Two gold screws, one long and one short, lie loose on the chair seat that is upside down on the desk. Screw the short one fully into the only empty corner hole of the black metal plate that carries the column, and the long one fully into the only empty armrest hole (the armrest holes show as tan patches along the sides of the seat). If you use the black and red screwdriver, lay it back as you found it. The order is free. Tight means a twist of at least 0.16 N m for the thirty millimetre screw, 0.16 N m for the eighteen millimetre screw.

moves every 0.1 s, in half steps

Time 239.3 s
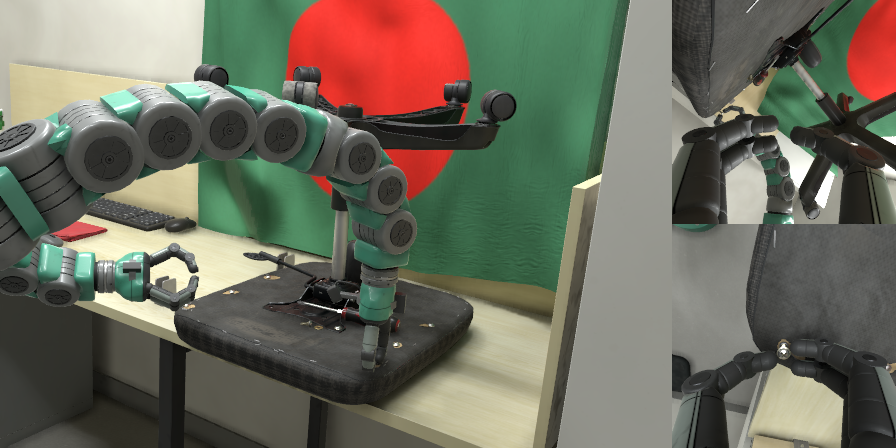C515 R526634526500600500509500600012t500485629i512514630m488514630e481534494 L447613566598499522484430570011t500515630i512487631m488486631e371563514

R499500506500376500500
R497500506500374500500
R497500506500372500500t500499500
R495500505500372500500
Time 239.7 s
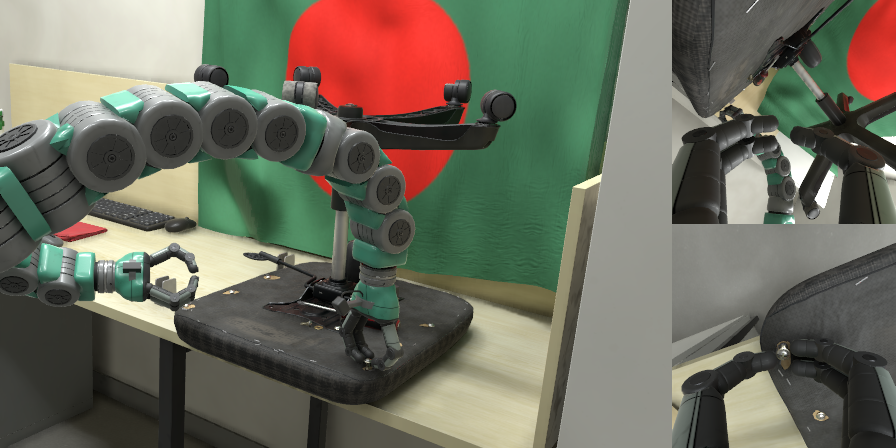C515 R526634527500600500428500570012t500485629i512514630m488514630e480534495 L447613566598499522484430570011t500515630i512487631m488486631e371563514

R495500503500372500500
R494498501500372500500t500505501i500495500m500495500
R494500501500374500500t500505501
R494500501500396500500t500500501i500495500m500495500
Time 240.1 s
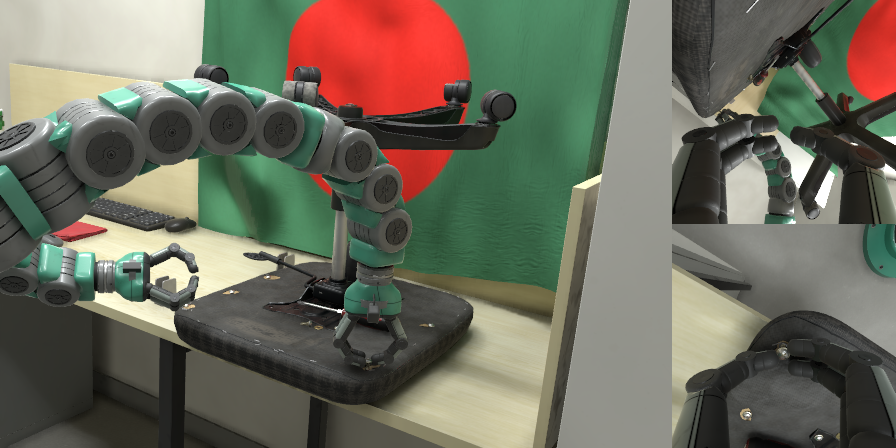C515 R525634527500600500401500489007t500487630i512511631m488510630e480533495 L447613566598499522484430570011t500515630i512487631m488486631e371563514

R496502499500444502500i500501500m500495500
R500500500500506502500t500499499m500495500
R504500501500568500500t500501499i500499499m500501500
R506500501500608498500t500505497i500495498m500499498
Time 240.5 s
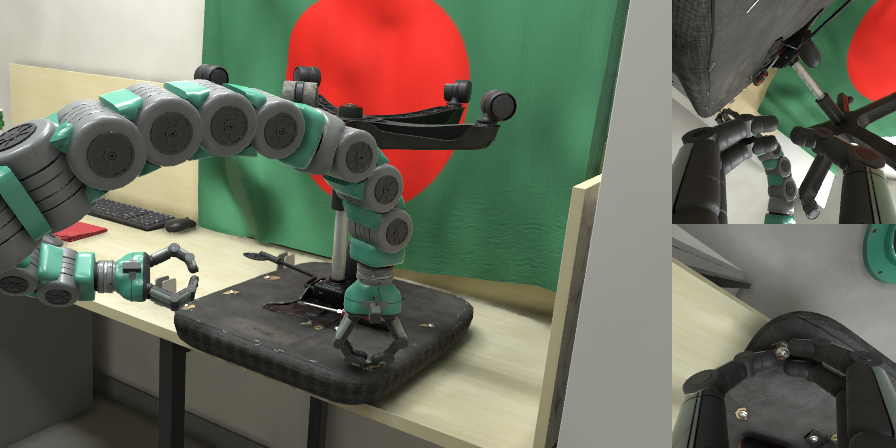C515 R525634527500600500400500505007t500485630i512511631m488507630e480533495 L447613566598499522484430570011t500515630i512487631m488486631e371563514

R506500499500626500500t500508496i500493497m500497497
R507500497500628500500t500510494i500491496m500494496
R505500497500628500500
R505500497500626500500t500508496i500490495m500496498
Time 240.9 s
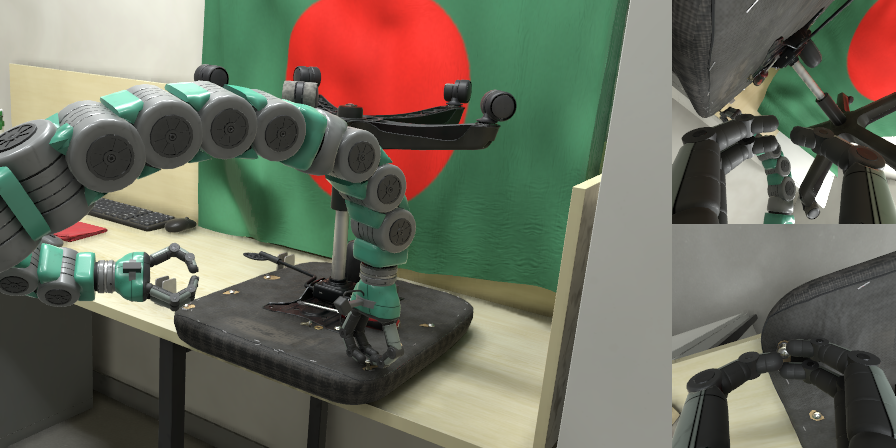C515 R526633526500600500441500581000t500491626i512510630m488502627e480533494 L447613566598499522484430570011t500515630i512487631m488486631e371563514

R503504496500626500500t500506498
R503506494500626500500t500505499i500491496m500499500
R501506494500626500500t500502501i500494499m500501502
R501506494500624500500t500504498m500501501
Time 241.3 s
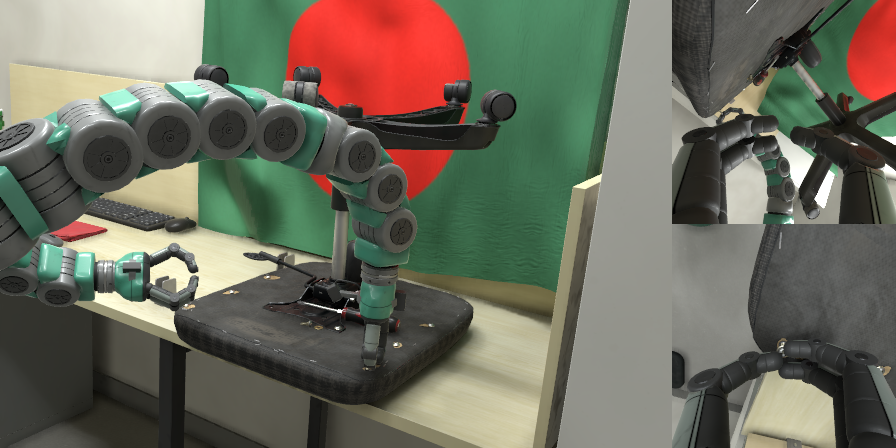C515 R526633526500600500515500599000t500490627i512508629m488502627e480533494 L447613566598499522484430570011t500515630i512487631m488486631e371563514

R499508494500622500500
R497508493500622500500t500502499i500498500m500502501
R497508493500620500500t500501501i500499501m500503502
R495508495498622500500
